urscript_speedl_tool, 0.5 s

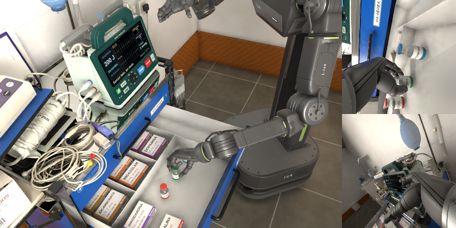R -18 454 953, -10 25 -96, -99 -4 10, 81, tips 13 -10 103, 18 89 104, 3 90 105, -11 90 102, -24 88 86. L -37 830 588, -46 82 -33, 77 18 -62, 24, tips 13 -20 105, 20 -56 106, 5 -57 106, -8 -34 56, -18 -33 50. Camera 866, -5 69 72, 100 7 0

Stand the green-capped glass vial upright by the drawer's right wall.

speedl(in_tool([0.000, 0.000, 0.000, 0.00, 0.00, 0.00]), a=5) # right
rq_move(0) # right
set_thumb([0.000, 0.000, 0.000]) # right
set_index([0.000, 0.000, 0.000]) # right
set_middle([0.000, 0.000, 0.000]) # right
set_ring([0.000, 0.000, 0.000]) # right
set_little([0.000, 0.000, 0.000]) # right
speedl(in_tool([-0.048, -0.023, -0.094, 0.02, 0.01, 0.03]), a=5) # left
rq_move(229) # left
set_thumb([0.002, -0.011, -0.002]) # left
set_index([0.000, 0.007, -0.001]) # left
set_middle([0.000, 0.009, -0.001]) # left
set_ring([0.000, -0.001, -0.008]) # left
set_little([0.001, 0.000, -0.007]) # left
